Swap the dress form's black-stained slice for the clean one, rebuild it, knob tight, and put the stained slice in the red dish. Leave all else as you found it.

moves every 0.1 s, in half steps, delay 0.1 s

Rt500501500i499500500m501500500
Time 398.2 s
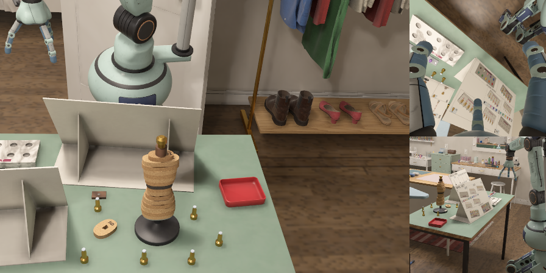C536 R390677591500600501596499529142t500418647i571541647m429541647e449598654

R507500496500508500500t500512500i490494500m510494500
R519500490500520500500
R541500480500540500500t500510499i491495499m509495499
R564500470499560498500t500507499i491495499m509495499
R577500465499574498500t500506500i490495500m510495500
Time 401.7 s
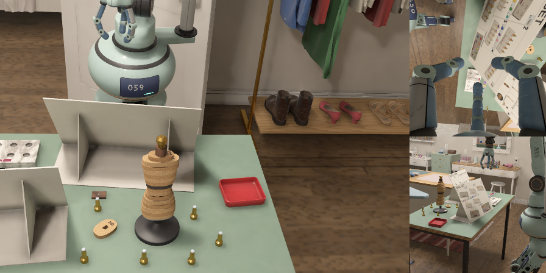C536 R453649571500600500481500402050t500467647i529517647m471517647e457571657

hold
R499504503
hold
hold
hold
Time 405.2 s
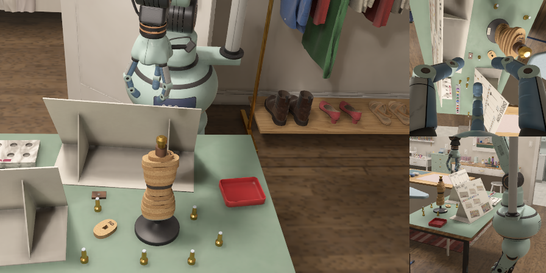C536 R481659510500600501475501403050t500467647i529517647m471517647e489575596

R522518431497490499500
R520516437499494498500
R518514440499496498500
R517512443497494499500
R515508456
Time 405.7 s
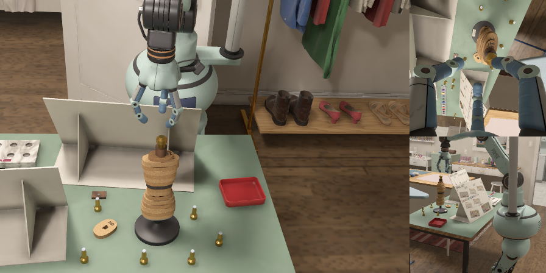C536 R487664492500600501482501402050t500467647i529517647m471517647e490587579

R509506470498496501500
R504502486
hold
hold
hold
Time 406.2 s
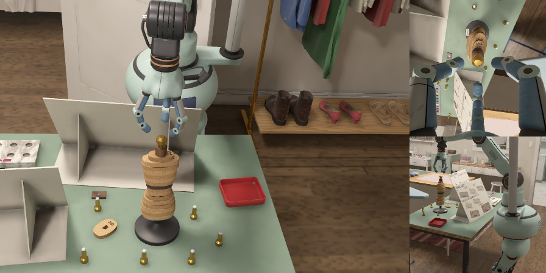C536 R489665487500600500484500401050t500467647i529517647m471517647e490592574

hold
R499510498t500506500i495497500m505497500
R502522499
R502532499
R502536499t500508497i490494496m510494496
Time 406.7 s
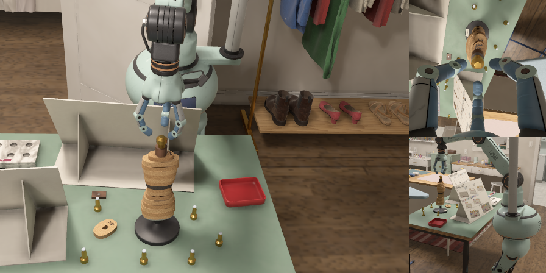C536 R489668486500600500484500401041t500472647i525514647m475514647e490592573

R500534500t500501500i499499500m501499500
R500524500t500499500
R500512500
hold
hold
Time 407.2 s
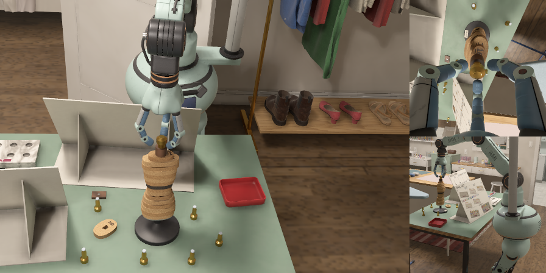C536 R489674486500600500484500401037t500473646i523513647m477513647e491593572

Rt500504500i495498500m505498500
hold
Rt500504500i495497500m505497500
Rt500504500i495497500m505497500
Rt500504500i495497500m505497500
Rt500504500i495497500m505497500
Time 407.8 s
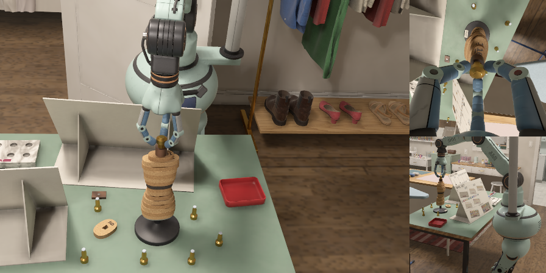C536 R489674486500600500484500401024t500479646i517510647m483510647e491593572

Rt500505498i493496496m507496496
Rt500516492i478487486m521488486
Rt500527484i467481473m533481473
Rt500523487i470483478m529483479
Rt500521489i473484481m526485482
Rt500520489
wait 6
R500500500
R500502500500492500500
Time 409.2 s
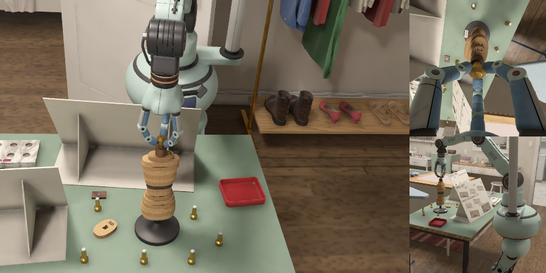C536 R489675486500600500484500401019t500481646i515509646m485508646e491593572

R500502500500454500500
R500502500500412500500
R500502500500394500500
R500502500501390502500t500523487i471482478m529484479
R500502500501390502500t500526485i468480474m532482475
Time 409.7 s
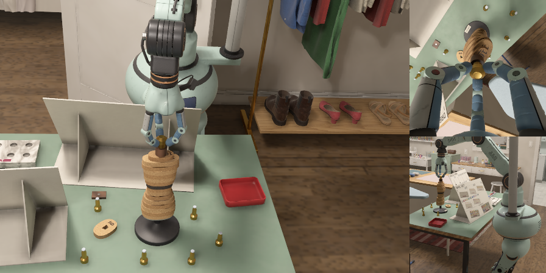C536 R489675486500600500537500407019t500481646i515509646m485508646e490593572

R498502501500390500500t500528483i465478470m535481471
R498502501498394501500t500528482
R497500499498398501500
R499500498501400502500
R499500498501402502500
